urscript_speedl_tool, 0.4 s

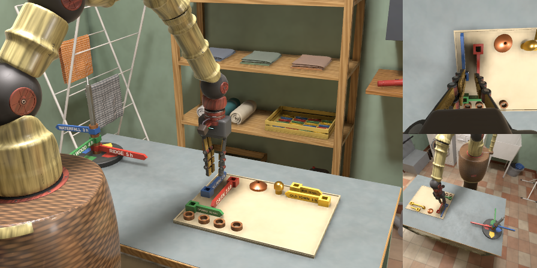R 18 701 1360, -1 100 0, 90 1 -43, 24. Base. Camera 1619, -2 39 92, 100 4 0

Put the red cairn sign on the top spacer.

speedl(in_tool([-0.010, 0.052, 0.029, -0.01, 0.00, 0.03]), a=5)
rq_move(209)
set_base([0.000, 0.000, 0.000])
